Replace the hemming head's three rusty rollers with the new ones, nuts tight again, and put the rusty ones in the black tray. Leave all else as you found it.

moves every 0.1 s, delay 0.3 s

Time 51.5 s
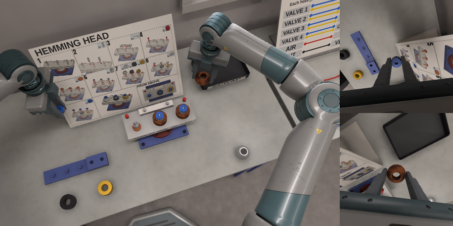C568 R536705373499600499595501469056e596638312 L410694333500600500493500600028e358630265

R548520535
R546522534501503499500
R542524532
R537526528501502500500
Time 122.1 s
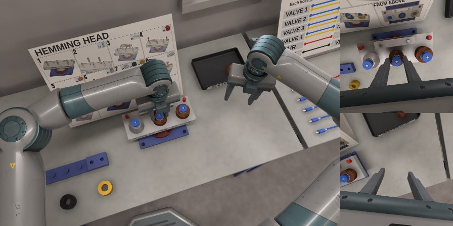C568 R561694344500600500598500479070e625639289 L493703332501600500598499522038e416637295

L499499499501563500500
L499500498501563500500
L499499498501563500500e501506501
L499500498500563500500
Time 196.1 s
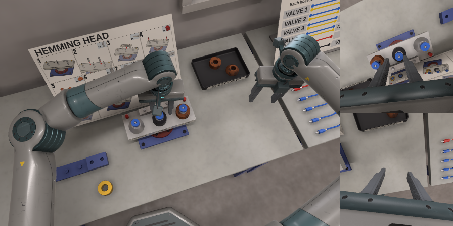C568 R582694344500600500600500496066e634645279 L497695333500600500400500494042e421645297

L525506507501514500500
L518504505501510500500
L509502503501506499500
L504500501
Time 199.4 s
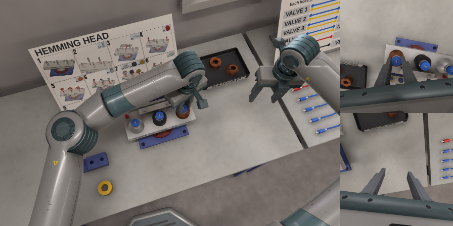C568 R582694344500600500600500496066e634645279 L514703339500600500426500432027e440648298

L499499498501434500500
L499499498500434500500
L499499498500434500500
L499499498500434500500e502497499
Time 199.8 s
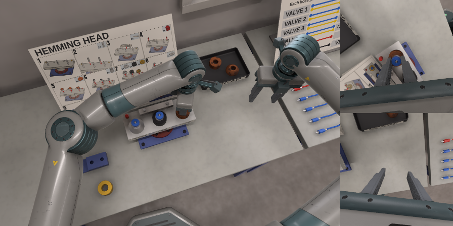C568 R582694344500600500600500496066e634645279 L514703339500600500499500400027e440648297

L499499498500434500500
L499499498500434500500
L499499498500434500500
L499499498500434500500e505497500
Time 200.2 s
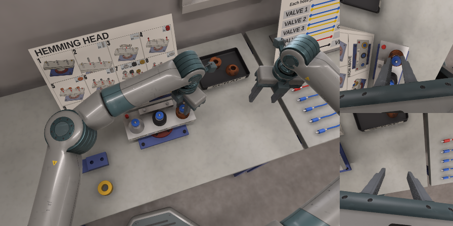C568 R582694344500600500600500496066e634645279 L514703339500600500572500431027e440647297

L499499498500434500500
L499499498500434500500
L499499498500434500500
L499499498500434500500e503496499
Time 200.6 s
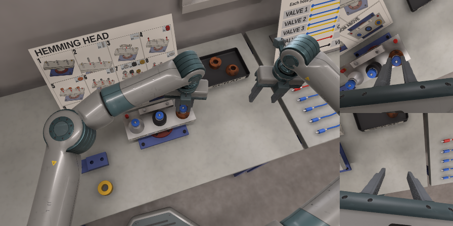C568 R582694344500600500600500496066e634645279 L514703339500600500599500515027e440645297

L499499498500434500500
L499499498500434500500
L499499498500434500500
L499499498500442500500e504496499
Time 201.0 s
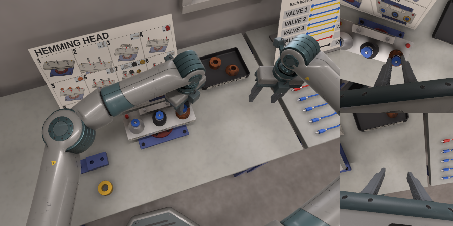C568 R582694344500600500600500496066e634645279 L514703339500600500564500576027e440644297

L499499498500463500500
hold
hold
hold
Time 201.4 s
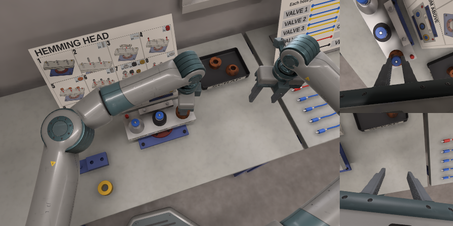C568 R582694344500600500600500496066e634645279 L514703339500600500494500600027e440643297

L499499498500508500514
L499499498500518500511
L499499499500535500500
L499499499500551500500
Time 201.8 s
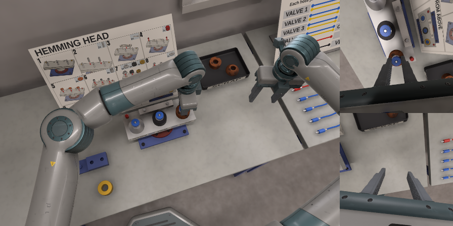C568 R582694344500600500600500496066e634645279 L514703339500600500487500599029e440642297

L500499499500561500500e504504500
L500499499500564500500
L500499499500564500500
L499499498500565500500
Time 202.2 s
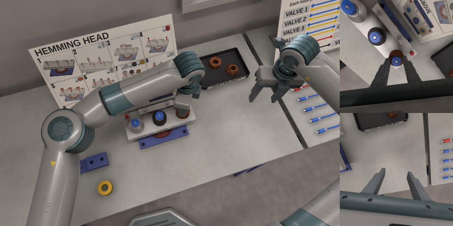C568 R582694344500600500600500496066e634645279 L514703339500600500533500594038e440643297

L499499498500565500500e503504500
L498499499500565500500
L499499499500565500500
L499499499500565500500
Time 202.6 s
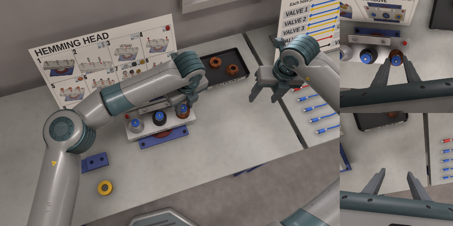C568 R582694344500600500600500496066e634645279 L514703339500600500591500542038e440645297

L499499498500565500500e504502500
L499499498501565500500
L499499499501564500500
L499499499500564500500
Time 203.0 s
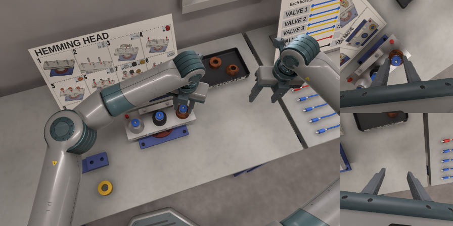C568 R582694344500600500600500496066e634645279 L514703339500600500593500464038e440646297

L499499499500565500500e504502500
L499499498500565500500
L499499498501565500500
L499499498500565500500
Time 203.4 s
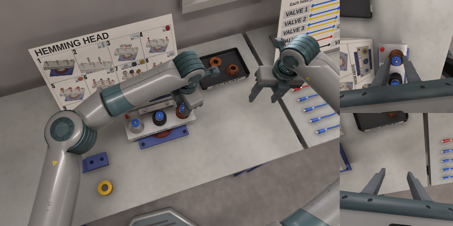C568 R582694344500600500600500496066e634645279 L514703339500600500539500408038e440647297

L499499499500565500500e505502500
L500499499500565500500
L499499499501565500500
L499499498501565500500e502500500
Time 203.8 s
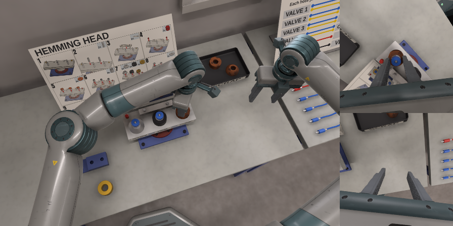C568 R582694344500600500600500496066e634645279 L514703339500600500451500413038e440648298

L499499499500565500500
L499499499500565500500
L500499499500564500500
L499499498500562500500
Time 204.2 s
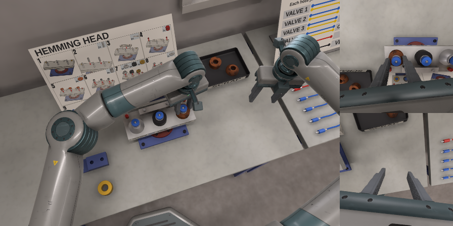C568 R582694344500600500600500496066e634645279 L514703339500600500406500465038e440648298

L499500498500548500500e503501500
L499499498500528500485
L499499499500493500500
L499499499500464500500
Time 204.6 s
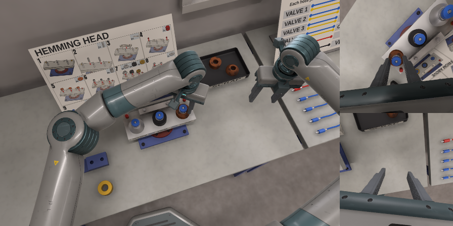C568 R582694344500600500600500496066e634645279 L514703339500600500409500541038e441649298

L499499499500444499500
L499499499500438499500e502498500
L499499499501437500494
L499499499501437500500
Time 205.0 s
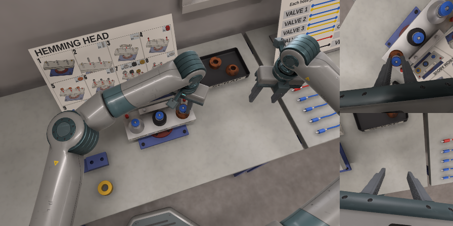C568 R582694344500600500600500496066e634645279 L514703339500600500405500530026e441649298

L499499499501437500500
L499499499500437500500e504500500
L499499499500437500500
L499499499500437500500
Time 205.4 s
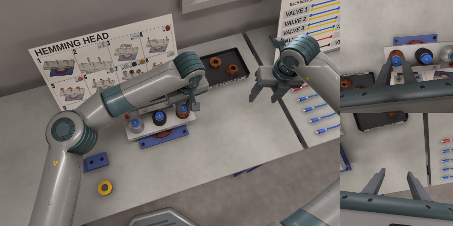C568 R582694344500600500600500496066e634645279 L514703339500600500416500446026e440648298

L499499499500437500500e503496499
L499499498500437500500
L499499498500437500500
L499499498500437500500
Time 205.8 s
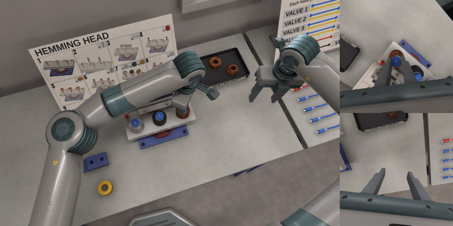C568 R582694344500600500600500496066e634645279 L514703339500600500469500405026e440648298

L499499498500437500500
L499499498500437500500e502497499
L499499498500437500500
L499499498500437500500
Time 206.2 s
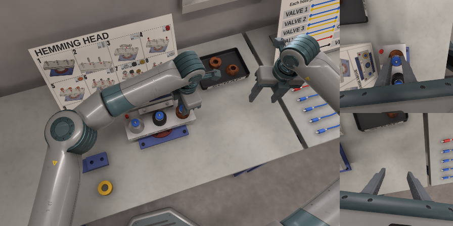C568 R582694344500600500600500496066e634645279 L514703339500600500545500411026e440647297

L499499498500437500500
L499499498500437500500
L499499498500437500500e503497499
L499498498500437500500
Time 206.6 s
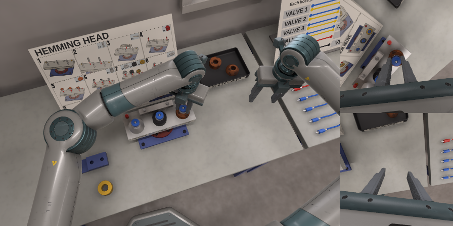C568 R582694344500600500600500496066e634645279 L514703339500600500595500468026e440646297

L499498498500437500500
L499498498500437500500
L499498498500437500500e503496499
L499498498500437500500
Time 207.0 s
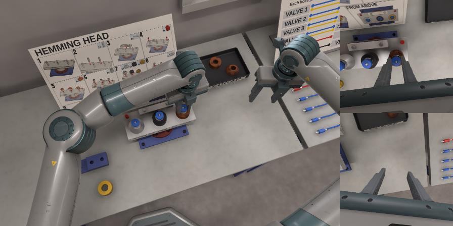C568 R582694344500600500600500496066e634645279 L514703339500600500590500544026e440645297

L499498498500437500500
L499498498500441500500
L499498498500459500500
L499498498500479500500
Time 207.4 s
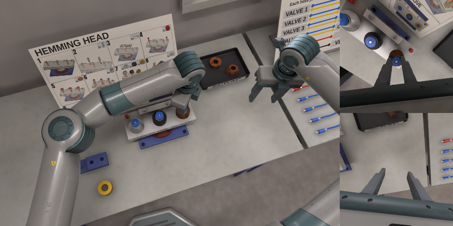C568 R582694344500600500600500496066e634645279 L514703339500600500533500595026e440643297

hold
hold
hold
L499499498500508500515
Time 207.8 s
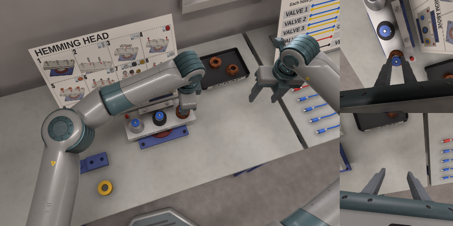C568 R582694344500600500600500496066e634645279 L514703339500600500487500599026e440643297

L499499498500518500512e505499500
L499499499500536500500
L500499499501551500500
L499499499500561500500
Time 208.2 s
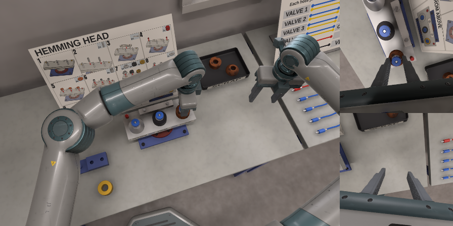C568 R582694344500600500600500496066e634645279 L514703339500600500492500600041e440643297

L499499499500564500500e503504500
L499499499500565500500
L499499499500565500500
L499499498500565500500
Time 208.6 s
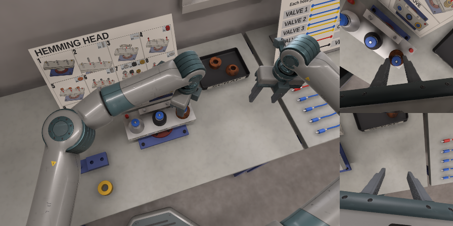C568 R582694344500600500600500496066e634645279 L514703339500600500551500586038e440644297

L499499498500564500500e503502500
L499499498500564500500
L499499499500565500500
L500499498500565500500
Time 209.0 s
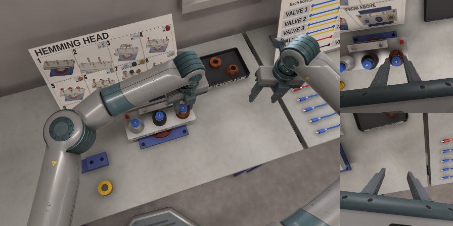C568 R582694344500600500600500496066e634645279 L514703339500600500599500513038e440646297

L500499498500565500500
L499499499500565500500e505501500
L499499499500565500500
L499499499501565500500
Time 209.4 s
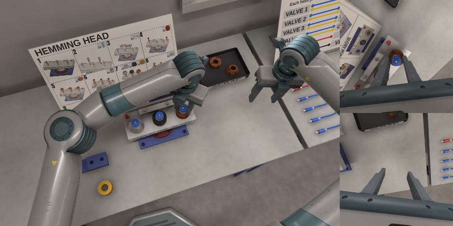C568 R582694344500600500600500496066e634645279 L514703339500600500578500438038e440647297

L499499498501565500500
L499499498500565500500e504502500
L499499499500564500500
L499499499500564500500
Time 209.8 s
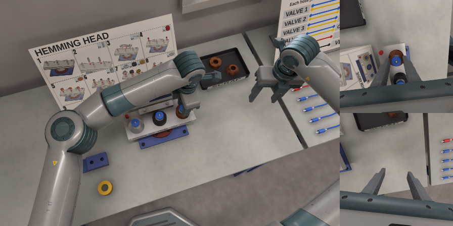C568 R582694344500600500600500496066e634645279 L514703339500600500519500402038e440647297

L499499499500565500500
L499499498500565500500e504502500
L499499498500565500500
L499499498501565500500
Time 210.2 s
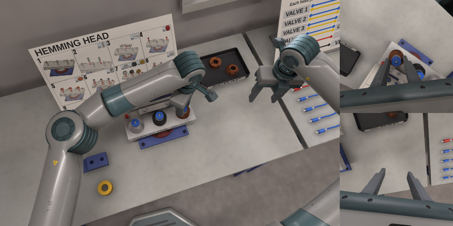C568 R582694344500600500600500496066e634645279 L514703339500600500443500418038e440648298

L499499499500565500500e502500499
L499500499500565500500
L500499499500562500500
L500499498500548499500
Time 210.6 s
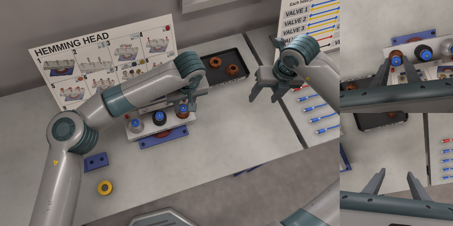C568 R582694344500600500600500496066e634645279 L514703339500600500401500485038e440649298

L499499498500527499484
L499499499500493500500
L499499499500464500500e503497499
L499499499500445500500
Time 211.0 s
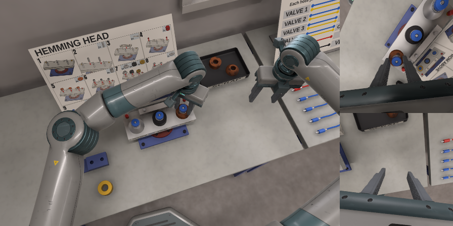C568 R582694344500600500600500496066e634645279 L514703339500600500414500551038e440649298

L499499499500438500500
L499499499500437500494
L499499499501437500500
L499499499501437500500e503498500
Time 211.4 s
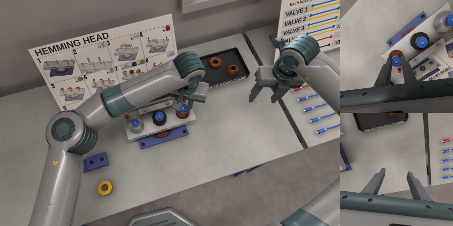C568 R582694344500600500600500496066e634645279 L514703339500600500401500512027e440648298

L499499499500437500500
L499499499500437500500
L499499499500437500500e505498500
L499499499500437500500
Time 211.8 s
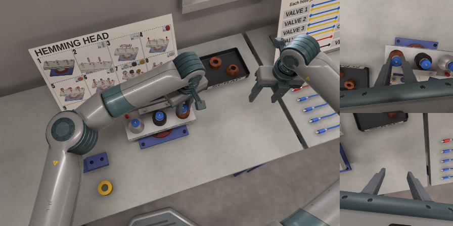C568 R582694344500600500600500496066e634645279 L514703339500600500421500438027e440649298

L499499499500437500500
L499499498500437500500
L499498498500437500500e502498499
L499498498500437500500
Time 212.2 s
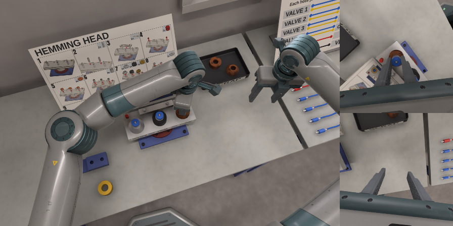C568 R582694344500600500600500496066e634645279 L514703339500600500488500401027e440647298

L499498498500437500500
L499498498500437500500e503497499
L499498498500437500500
L499498498500437500500
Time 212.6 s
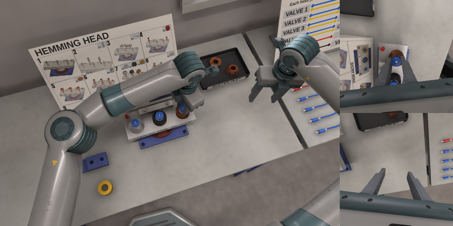C568 R582694344500600500600500496066e634645279 L514703339500600500568500427027e440647297

L499498498500437500500e503497499
L499498498500437500500
L499498498500437500500
L499498498500437500500
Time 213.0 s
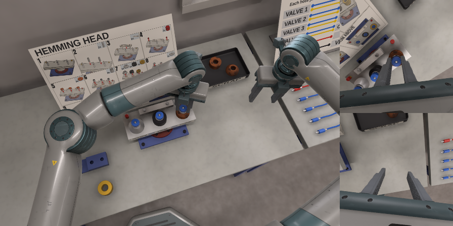C568 R582694344500600500600500496066e634645279 L514703339500600500599500487027e440646297

L499498498500437500500e503497499
L499498498500437500500
L499498498500437500500
L499498498500437500500e504496499
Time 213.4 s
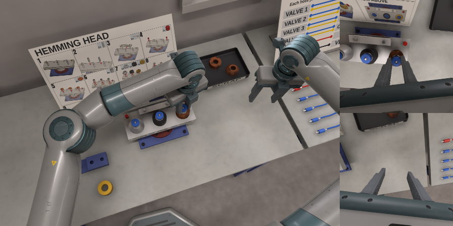C568 R582694344500600500600500497066e634645279 L514703339500600500580500560027e440645297

L500498498500441500500
L500498498500459500500
L500498498500479500500
hold
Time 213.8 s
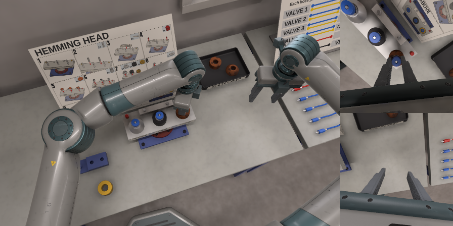C568 R582694344500600500600500496066e634645279 L514703339500600500506500600027e440643297

hold
hold
L500498498500508500514
L500498498500518500511
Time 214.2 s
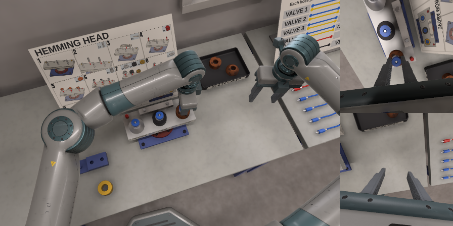C568 R582694344500600500600500496066e634645279 L514703339500600500487500599027e440643297

L499499499500536500500
L498500499500551500500e501504500
L498500499500561500500
L499499499500564500500
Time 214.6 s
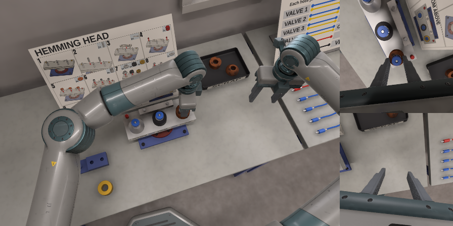C568 R582694344500600500600500496066e634645279 L514703339500600500500500600038e440643297

L499499498500565500500
L500499499500565500500e504503500
L499499499500565500500
L499499499500565500500
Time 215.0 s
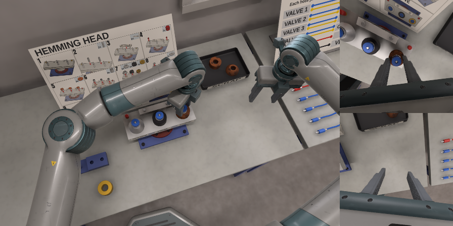C568 R582694344500600500600500496066e634645279 L514703339500600500567500574038e440644297

L499499498500565500500
L499499498500565500500e503504500
L499499498500565500500
L499499499500564500500
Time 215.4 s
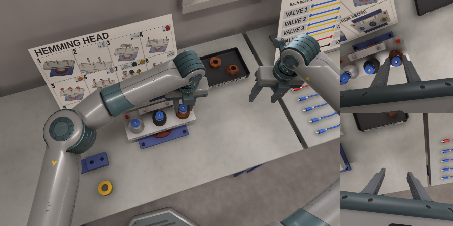C568 R582694344500600500600500496066e634645279 L514703339500600500600500502038e440645297

L499499499500564500500e505502500
L499500499500565500500
L499499498501565500500
L499499498501565500500
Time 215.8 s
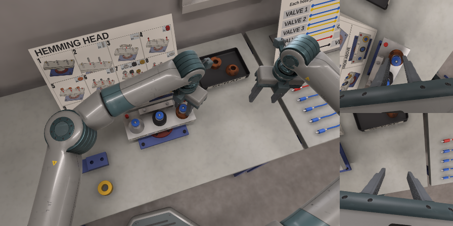C568 R582694344500600500600500496066e634645279 L514703339500600500571500430038e440647297

L499499498501565500500e502501500
L499499499500565500500
L499499499500565500500
L500499499500564500500
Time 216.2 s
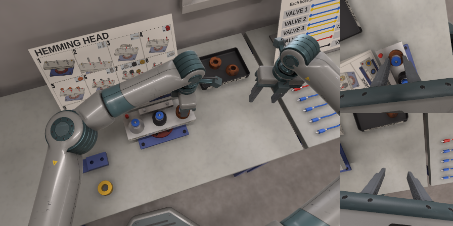C568 R582694344500600500600500496066e634645279 L514703339500600500499500400038e440648298

L499499499500564500500e505501500
L499499498500565500500
L499499498500565500500
L499499498501565500500
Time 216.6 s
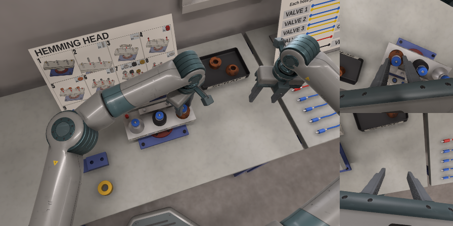C568 R582694344500600500600500496066e634645279 L514703339500600500421500439038e440648298

L499499499500565500500e502501499
L499499499500562500500
L499499499500548500500
L500499498500527500485
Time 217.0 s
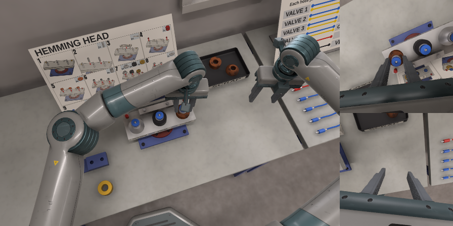C568 R582694344500600500600500496066e634645279 L514703339500600500401500515038e440649298

L500499498500494500500
L499499499500464500500e502500499
L499499499500445499500
L499499499501438499493
